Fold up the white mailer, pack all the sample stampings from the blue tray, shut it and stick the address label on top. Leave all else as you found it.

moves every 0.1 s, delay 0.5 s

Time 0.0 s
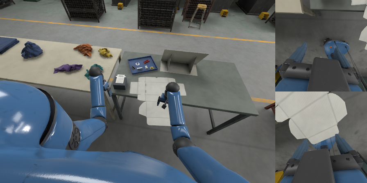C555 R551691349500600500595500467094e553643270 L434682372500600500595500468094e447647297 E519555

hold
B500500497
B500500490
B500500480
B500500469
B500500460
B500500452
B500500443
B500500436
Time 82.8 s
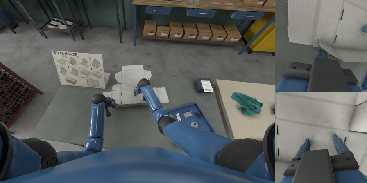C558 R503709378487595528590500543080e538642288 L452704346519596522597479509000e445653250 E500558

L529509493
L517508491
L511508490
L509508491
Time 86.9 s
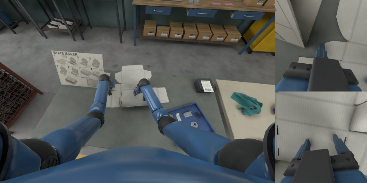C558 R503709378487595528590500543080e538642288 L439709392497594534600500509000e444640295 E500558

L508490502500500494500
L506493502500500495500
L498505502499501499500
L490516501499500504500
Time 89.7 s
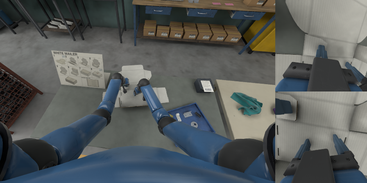C558 R503709378487595528590500543080e538642288 L475707396519591536597476509000e452638297 E500558

L482494501
L494500502
L499501503
hold
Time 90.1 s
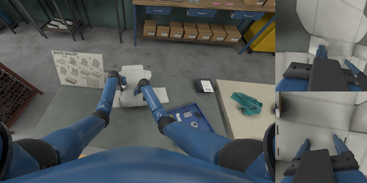C558 R502709378487595528590500543080e538642288 L468698395519591537597476509000e450640295 E500558

hold
hold
L495494505500500508514
L491487508501500515517
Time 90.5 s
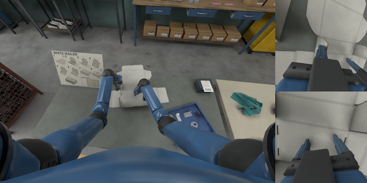C558 R503709378487595528590500543080e538642288 L462695394519591536597476509000e447641294 E500558

L492486509501500516500
L494490509500500514534
L500497508500500508500
L505507507
L504521509
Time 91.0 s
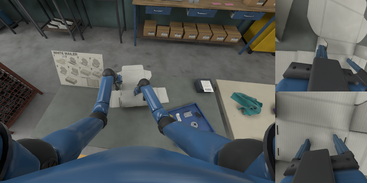C558 R503709378487595528590500543080e538642288 L461694395515592537598480509000e448640294 E500558

L502531513
L500536514
L500534514
L499522509
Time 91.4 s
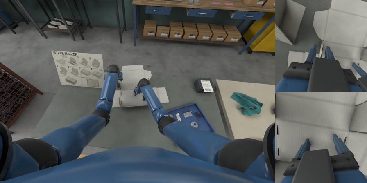C558 R502709378487595528590500543080e538642288 L459689398497593538600499509034e451638297 E500558

hold
hold
L500502501500500500466
hold
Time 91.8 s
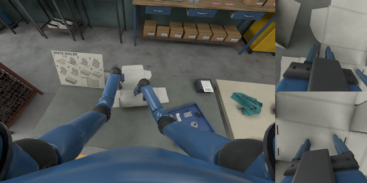C558 R503709378487595528590500543080e538642288 L460700402497593538600500509034e452635302 E500558

hold
hold
hold
hold
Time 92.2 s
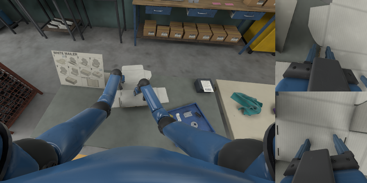C558 R503709378487595528590500543080e538642288 L460705404497593538600499509034e452632305 E500558

L500501501
L501494491
L502487478499500500500
L503486470
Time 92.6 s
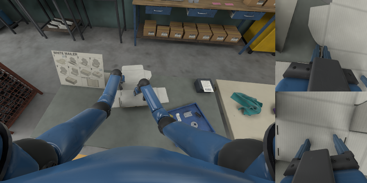C558 R503709378487595528590500543080e538642288 L460705404497592538600500509007e452633305 E500558

L504490466498500500500
L505498465
L505506465
L505514466
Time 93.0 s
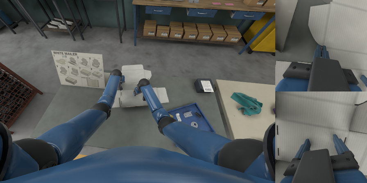C558 R503709378487595527590500543080e538642288 L460704402497592539600500509007e452635302 E500558

L504520468
L503522475
L503521482
L502520488
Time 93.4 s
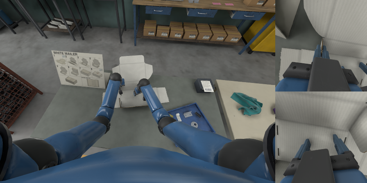C558 R503709378487595527590500543080e538642288 L461699389496592539600500510007e452644287 E500558

L502517492
L501514495
hold
hold
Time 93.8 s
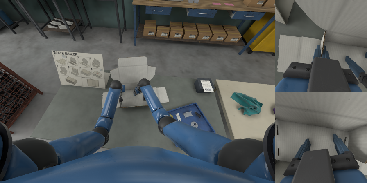C558 R503709378487595527590500543080e538642289 L462703377496592539600500510007e451649276 E500558

hold
R500497498499500500483
R499478497499499499476
R502464498499493498500
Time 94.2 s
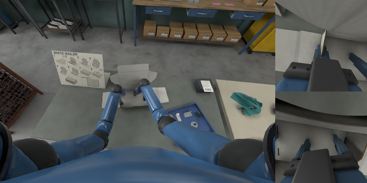C558 R502709378487595527590500544080e538642289 L463707373496592539600500510007e450650272 E500558

R507465492498487497470
R511468487498484497500
R513470487498482497486
R513474488498482496500
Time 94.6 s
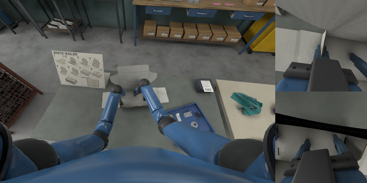C558 R503708376487596526590500544080e538643287 L463707372496592539600500510007e450650271 E500558

R514479489497482496500
R516487491497482496500
R517494493498481496500
R518498493498481496500
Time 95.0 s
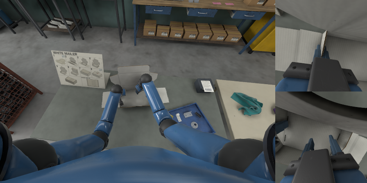C558 R505694373486596523581498558050e540644285 L463708372497592538600500509006e450650271 E500558

R518498493497482496500
R518498493497482496500
R518498494498482496500
R516499494498483496500
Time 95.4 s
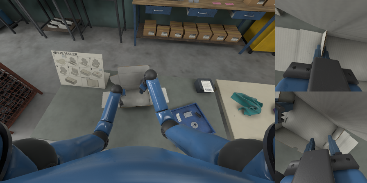C558 R511684368486598516562496578047e542645284 L463708372497592538600500509006e450650271 E500558

R514501495498483497500
R510504497498483497500
R507506499498483496500
R505506500498483496500
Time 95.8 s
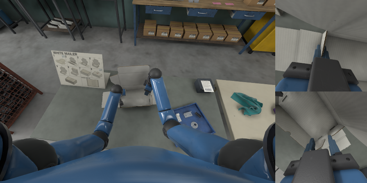C558 R519683364489599509537496593047e544645284 L463708372497592538600500509006e450650271 E500558

R504507500498484497500
R503510500499491498500
R501512501
R499510507
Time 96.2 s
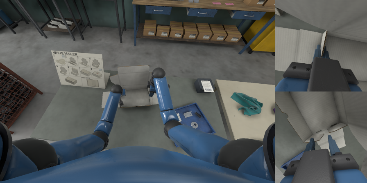C558 R525684362492600504511497599047e546645284 L463708372497592538600500509006e450650271 E500558

R499507513500500500500
R499508516
R498510516
R498511514
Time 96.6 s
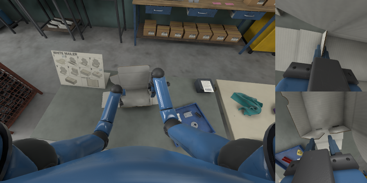C558 R527687362496600500490500599047e545644285 L463708372497592538600500509006e450650271 E500558

R499512511
R500513505
R500512498
R501512497
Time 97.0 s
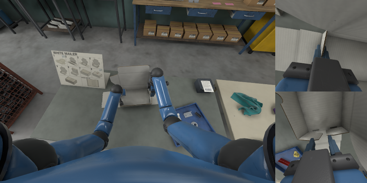C558 R527690366496600500489500599046e545642289 L463708372497592538600500509006e450650271 E500558

hold
hold
L500501499499500500515
L500494499
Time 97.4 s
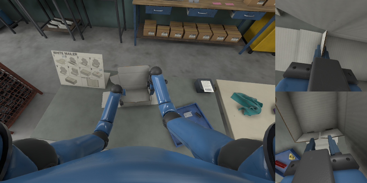C558 R526693371496600500489500599046e544640293 L463708372497592538600500509006e450650271 E500558

L501474495
L500456491499500500525
L493454488498500500500
L483462488496500500512
L468480486492501499500
